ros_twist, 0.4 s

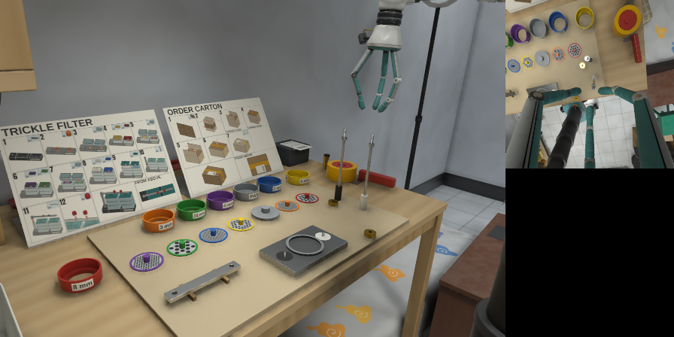R 359 -454 1137, 4 5 -100, -86 -51 -6, 40, tips 0 -26 200, 23 13 200, -23 13 200. Base. Camera 117 557 1301, 49 -80 -33, -85 -53 2

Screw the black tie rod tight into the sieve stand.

twist: {linear: {x: 0.047, y: -0.033, z: -0.020}, angular: {x: 0.02, y: -0.02, z: 0.59}}
gripper: {position: 0.040}
thumb: {thumb_x: 0.000, thumb_y: 0.000, thumb_z: 0.000}
index: {index_x: 0.000, index_y: 0.000, index_z: 0.000}
middle: {middle_x: 0.000, middle_y: 0.000, middle_z: 0.000}
cmd_vel: {linear: {x: 0.000, y: 0.000}, angular: {z: 0.000}}
